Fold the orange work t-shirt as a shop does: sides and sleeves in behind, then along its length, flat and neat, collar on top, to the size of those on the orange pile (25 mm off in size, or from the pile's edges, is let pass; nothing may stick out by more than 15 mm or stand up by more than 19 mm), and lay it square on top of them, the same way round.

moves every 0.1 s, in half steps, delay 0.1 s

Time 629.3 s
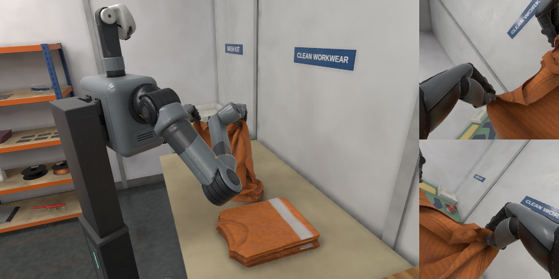C521 R527593536519582554527443577002t514533624i524551625m506552626r487549622e502596407 L478593561547564561461577449000t517462624i524450625m506452625r487453621e376589576

hold
hold
hold
hold
hold
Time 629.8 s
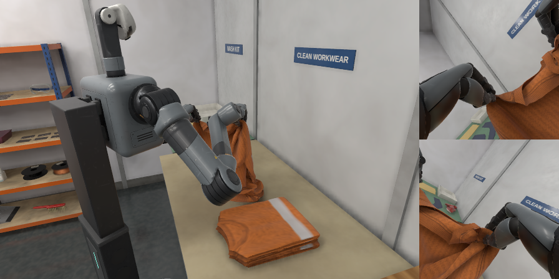C521 R527593536519582554527443577002t514533624i524551625m506552626r487549622e502596407 L478593561547564561461577449000t517462624i524450625m506452625r487453621e376589576

hold
hold
hold
hold
hold
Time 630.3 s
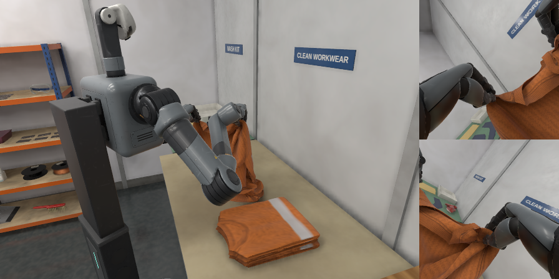C521 R527593536519582554527443577002t514533624i524551625m506552626r487549622e502596407 L478593561547564561461577449000t517462624i524450625m506452625r487453621e376589576

hold
hold
hold
hold
hold
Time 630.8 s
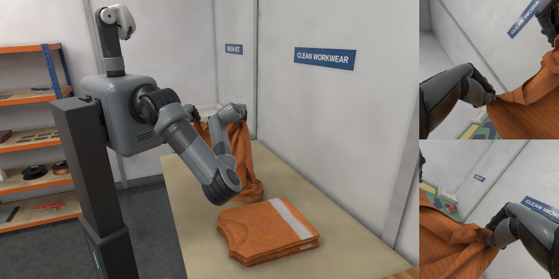C521 R527593536519582554527443577002t514533624i524551625m506552626r487549622e502596407 L478593561547564561461577449000t517462624i524450625m506452625r487453621e376589576

hold
hold
hold
hold
hold
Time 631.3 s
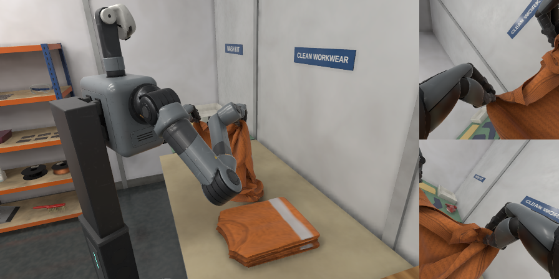C521 R527593536519582554527443577002t514533624i524551625m506552626r487549622e502596407 L478593561547564561461577449000t517462624i524450625m506452625r487453621e376589576

hold
hold
hold
hold
hold
hold
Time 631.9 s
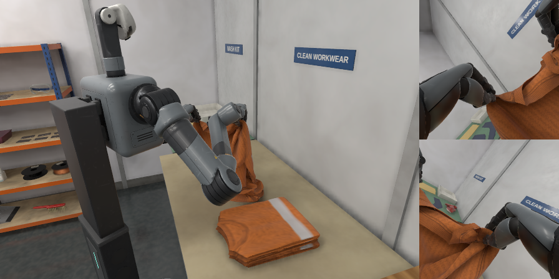C521 R527593536519582554527443577002t514533624i524551625m506552626r487549622e502596407 L478593561547564561461577449000t517462624i524450625m506452625r487453621e376589576

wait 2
R500496500 L500498500
R500486500e500486500 L500486500e503484503
R498470501e500470500 L500470500e503466503
R497456499e500458500 L497458499e501458502
R499448498e504456500 L497448499e503458501
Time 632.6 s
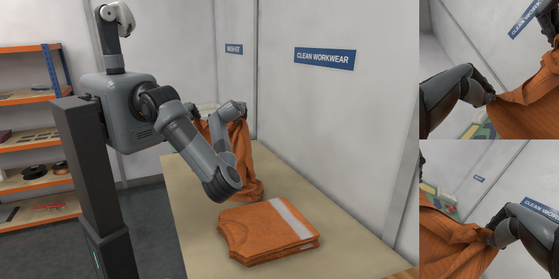C521 R527590536519582554527443577002t514533624i524551625m506552626r487549622e502593407 L478590562547564561461577449000t517462624i524450625m506452625r487453621e377585576

R499450498e504458500 L499450498e503460501
R500460500e500460500 L500458500e500462500
R500462500e498460501 L500460500e500460500
R500460500e498460501 L500460500e500458500
R500464500e497460499 L500464500e500460500
